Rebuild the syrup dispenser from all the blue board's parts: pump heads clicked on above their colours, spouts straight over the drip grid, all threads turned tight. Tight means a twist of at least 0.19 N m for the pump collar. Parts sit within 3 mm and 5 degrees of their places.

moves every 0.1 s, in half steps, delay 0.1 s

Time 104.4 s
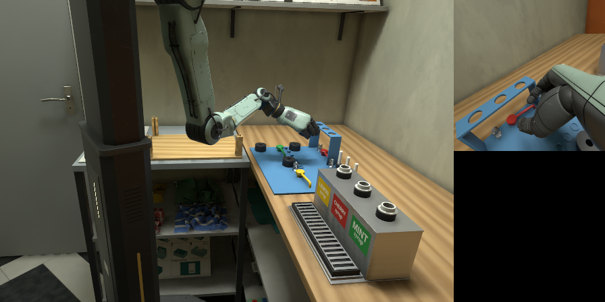C521 R588597571559566547562499422020t519529649i520584650m508552590r487548580e483571498

R526540537
R536540529
R540540527502498501500
R537540528
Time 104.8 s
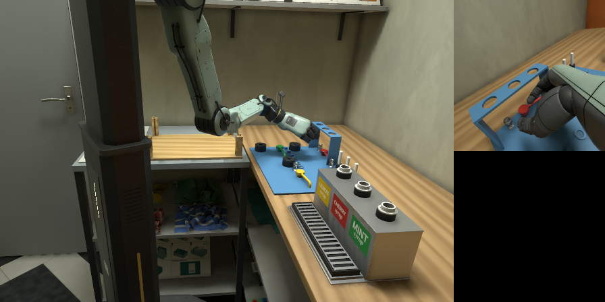C521 R594605581562564546560499420020t519529649i520584650m508552590r487548580e489567507

R532534524
R526526516
R515514507
hold
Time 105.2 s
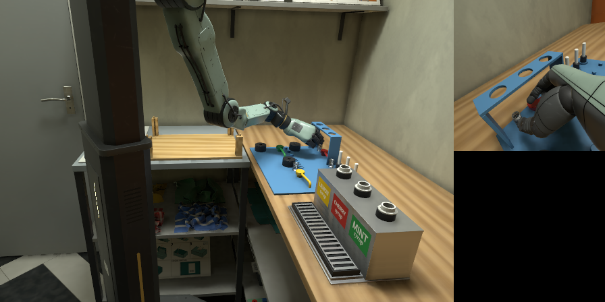C521 R601613587561564547561500421020t519529649i520584650m508552590r487548580e495563515

hold
hold
R511514509
R520526519499500502500
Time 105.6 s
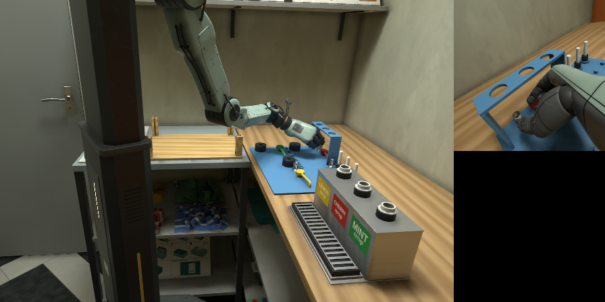C521 R601613587561564547561500421020t519529649i520584650m508552590r487548580e496562515

R522526521
R520522516
R514516511
R509508508
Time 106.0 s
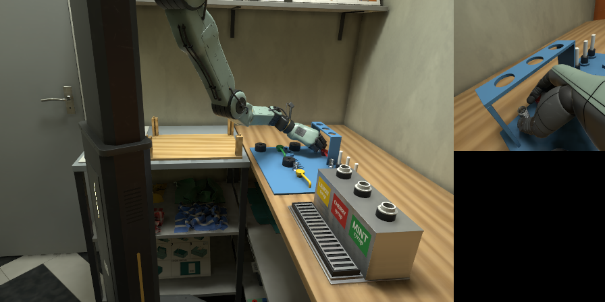C521 R606619591561564546561500421020t519529649i520584650m508552590r487548580e502557522

hold
R500502500
hold
R500500500
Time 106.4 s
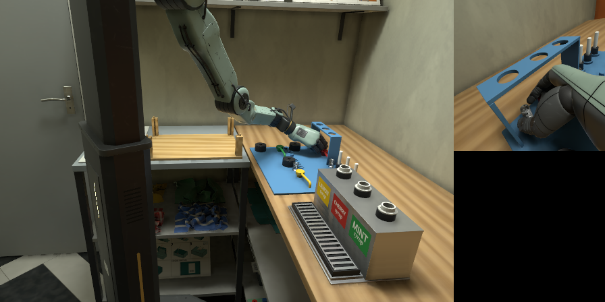C521 R607620592561565546561500421020t519529649i520584650m508552590r487548580e504554524

Rt500503500i500499500
Rt500506499i500496500
hold
Rt500505500i500496500
Ri500496500
Rt500503500i501496500
